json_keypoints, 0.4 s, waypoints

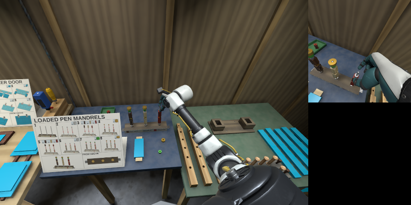R 541 -410 990, 19 33 -93, 87 -49 0, 17, tips 16 24 125, 15 69 126, 7 44 72, -10 40 65, -21 39 59. Base. Head -33 41. Camera 62 -52 1557, 63 -41 -66, -55 -84 0
{"arm": {"points": [518.4, -448.8, 1101.6, 524.3, -400.6, 990.3, 556.9, -418.8, 990.4], "thumb": [15.6, 23.9, 124.6], "index": [15.3, 69.1, 125.6], "middle": [6.5, 43.6, 72.2], "ring": [-9.9, 40.3, 65.0], "little": [-21.5, 39.4, 59.0]}, "base": [0.0, 0.0, 0.000], "head": [-0.582, 0.722]}

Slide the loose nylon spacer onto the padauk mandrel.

{"arm": {"points": [479.3, -422.4, 1115.1, 485.3, -374.2, 1003.8, 518.0, -392.4, 1004.0], "thumb": [15.5, 23.8, 124.6], "index": [15.2, 68.7, 125.5], "middle": [6.5, 43.6, 74.2], "ring": [-9.9, 40.1, 65.9], "little": [-21.3, 39.3, 59.7]}}
